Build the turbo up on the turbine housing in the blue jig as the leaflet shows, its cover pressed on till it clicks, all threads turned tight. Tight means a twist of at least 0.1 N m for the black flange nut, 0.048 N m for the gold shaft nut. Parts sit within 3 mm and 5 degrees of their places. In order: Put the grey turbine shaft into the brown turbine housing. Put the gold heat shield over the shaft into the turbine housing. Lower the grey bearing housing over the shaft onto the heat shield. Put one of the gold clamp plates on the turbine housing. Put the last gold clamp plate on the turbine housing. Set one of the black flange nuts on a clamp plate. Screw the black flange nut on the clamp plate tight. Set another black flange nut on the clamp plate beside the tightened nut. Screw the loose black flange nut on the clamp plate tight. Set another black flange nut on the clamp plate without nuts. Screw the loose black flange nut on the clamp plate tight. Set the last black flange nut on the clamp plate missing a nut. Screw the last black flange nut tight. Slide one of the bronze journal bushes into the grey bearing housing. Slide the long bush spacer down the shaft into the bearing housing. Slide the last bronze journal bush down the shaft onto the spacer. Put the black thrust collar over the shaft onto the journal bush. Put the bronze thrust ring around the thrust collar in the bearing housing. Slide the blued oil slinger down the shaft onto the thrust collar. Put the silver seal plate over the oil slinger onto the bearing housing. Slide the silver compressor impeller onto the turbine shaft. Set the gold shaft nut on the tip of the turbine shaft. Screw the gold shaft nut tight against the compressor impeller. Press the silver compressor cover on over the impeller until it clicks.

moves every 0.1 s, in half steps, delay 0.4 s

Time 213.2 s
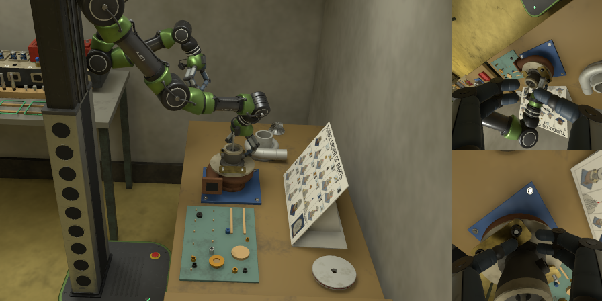C532 R532765671508600497588492452025t500478630i512521631m488521631e467682632 L487714701513580442560540569021t500519629i512482631m488481630e388693721

R509496530
R519496529
R522498518
R524498508
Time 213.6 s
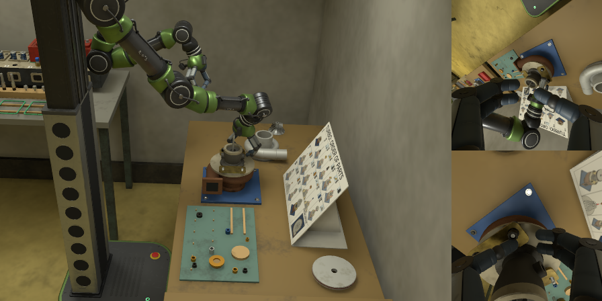C532 R533766672507600496588492453025t500479629i512521631m488521631e469680633 L487714701513581442560540569021t500519629i512482631m488481630e388693721

R515500510t500505498
R504500516t500506498
R470498509t500505498
R446496492t500502500
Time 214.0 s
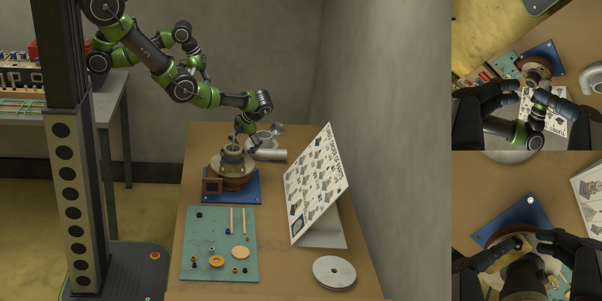C532 R535765677507600497588492453030t500474631i512521631m488521631e473677636 L487714702513580442560540569021t500519629i512482631m488481630e388693721

R453498462t500499501
R487498441
R517498454
R528500483t500499500
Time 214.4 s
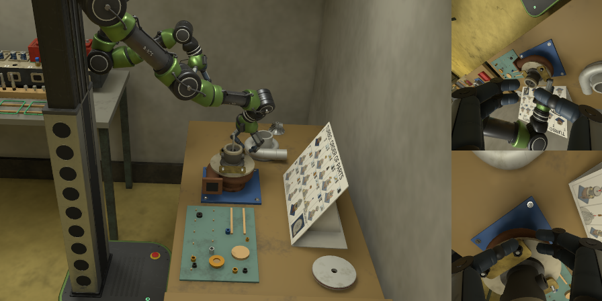C532 R535765678508600497588492452024t500480629i512521631m488521631e475675638 L487715701512581442560540569021t500519629i512482631m488481630e388693721

R518500508
R502500517
R496496523
R500496527
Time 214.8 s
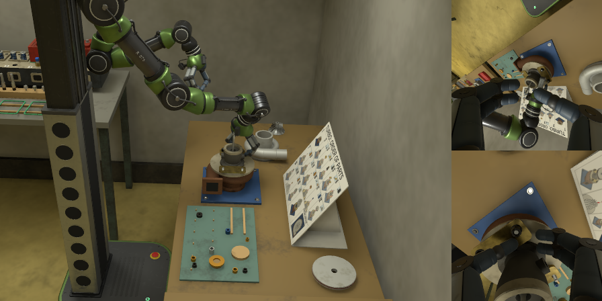C532 R532765671508600497588492452025t500479630i512521631m488521631e467682632 L487714701513580442560540569021t500519629i512482631m488481630e388693721

R509496530
R517496528
R523498519
R526498511
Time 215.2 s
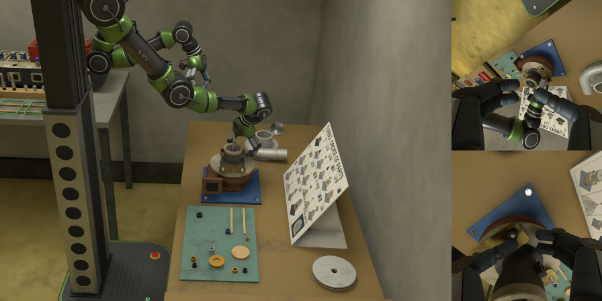C532 R533766672507600496588492453025t500479629i512521631m488521631e469680633 L487714701513581442560540569021t500519629i512482631m488481630e388693721

R517500512t500505498
R504500516t500506498
R476498509t500505498
R455496496t500501500
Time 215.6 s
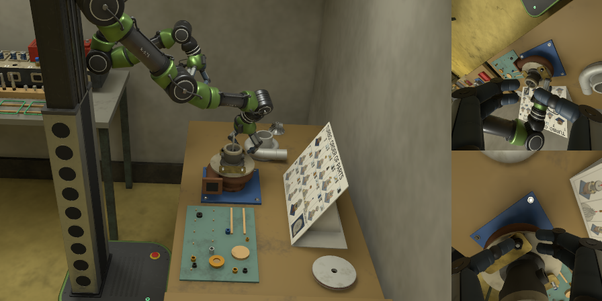C532 R535765676507600497588492453030t500474631i512521631m488521631e473677636 L487714702513580442560540569021t500519629i512482631m488481630e388693721

R457498489t500499501
Rt500498501
hold
hold
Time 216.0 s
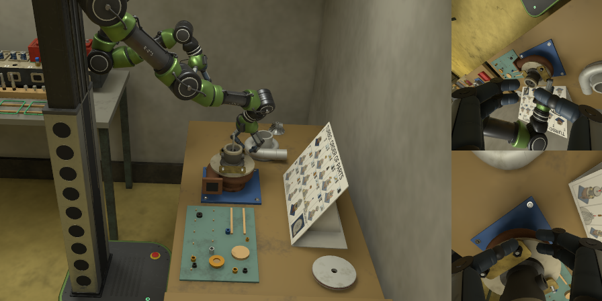C532 R535765678507600496588492452024t500480629i512521631m488521631e475675638 L487715702512581442560540569021t500519629i512482631m488481630e388693721

hold
hold
hold
R496496498
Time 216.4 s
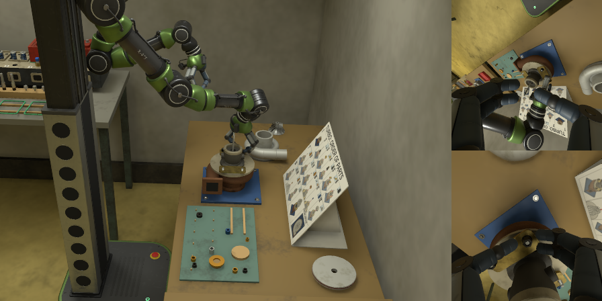C532 R531765677508600497588491452026t500478630i512521631m488521631e468681635 L487714701513580442560540569021t500519629i512482631m488481630e388693721

R496496498
hold
hold
hold
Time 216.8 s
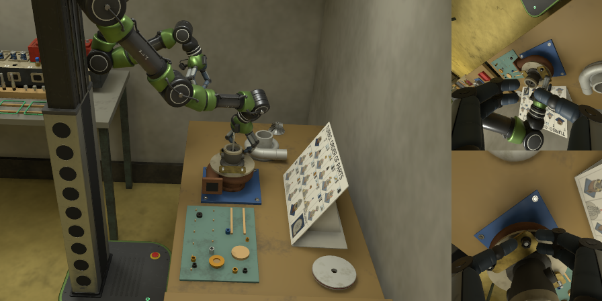C532 R531765677508600497588492452026t500478630i512521631m488521631e468681635 L487714702513580442560540569021t500519629i512482631m488481630e388693721

R497498497500492500500t500501499i500499499m500499499
R496498498500484500500t500502499i500498499m500498499
R494498497500468500500t500501500i500499500m500499500
R494500497500456500500t500501500i500499500m500499500
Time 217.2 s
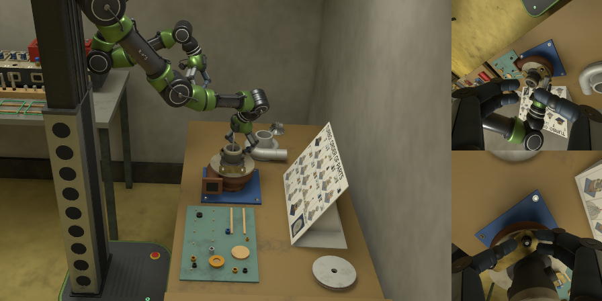C532 R531765677508600497588492452026t500478630i512521631m488521631e468681635 L487714702513580442560540569021t500519629i512482631m488481630e388693721

R494500497500446500500t500501500i500499500m500499500
R494500497500442500500t500503500i500497500m500497500
R494500497500444500500t500501500i500499500m500499500
R494502497500448500500t500502500i500498500m500498500
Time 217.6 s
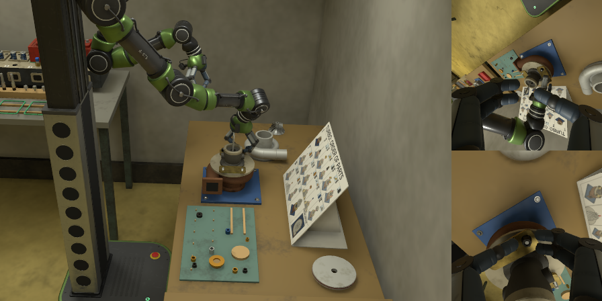C532 R530765677508600497593492463023t500479629i512520630m488520630e469680635 L487714702513580442560540569021t500519629i512482631m488481630e388693721

R496502496500462500500
R497502497499476499500t500499500i500500501m500500501
R499500499499488499500t500500501i500499500m500499500
hold
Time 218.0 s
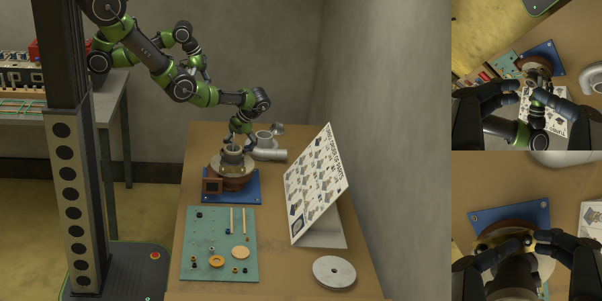C532 R530765677508600501600492496020t500481629i512518630m488518630e471678638 L487714702513580442560540569021t500519629i512482631m488481630e388693721

hold
hold
Rt500504500i500496500m500496500
Rt500505500i500495500m500495500
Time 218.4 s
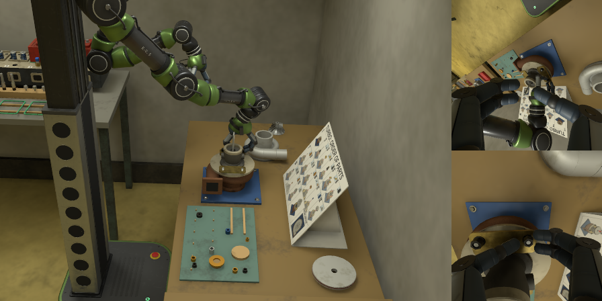C532 R530766677509600501599491511018t500482629i512517631m488518631e472677639 L487714702513580442560540569021t500519629i512482631m488481630e388693721

Rt500505500i500495500
Rt500505500i500495500m500495500
Rt500505500i500495500m500495500
Rt500500501i500495500m500495500
Rt500499500i500495500m500499500
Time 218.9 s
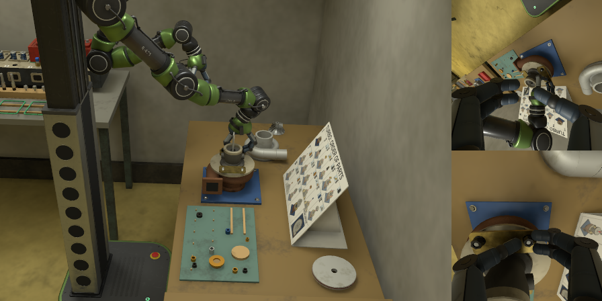C532 R530766677509600501599491511012t500485629i512514631m488514630e472676640 L487714702513580442560540569021t500519629i512482631m488481630e388693721

Rt500501500i500499500
Rt500504499i500499499m500498499
Rt500506497i500498498m500496498
Rt500506496i500497497
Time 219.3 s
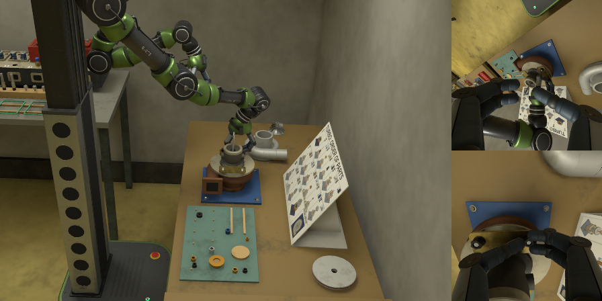C532 R530766677509600501599491511003t500489630i512509631m488510631e472677640 L487714702513580442560540569021t500519629i512482631m488481630e388693721

hold
Rt500505497i500496497m500495497
Ri500496498
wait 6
R500498500t500508495i500494496m500493496
R500498500500502500500t500512492i500490494m500489494
R500498500500512500500
R499498499500522500500
R499498499501530501500i500491495
